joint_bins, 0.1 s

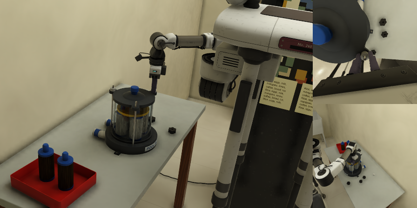R joints 95 101 -81 134 -76 89 21, 543 -151 242, 0 -1 -100, 32 -95 1, 23. Torso joints 667. Base. Camera -6 1224 880, 32 -84 -43, -91 -40 9

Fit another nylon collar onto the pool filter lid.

128 128 128 128 128 128 128 96 128 128 128 128
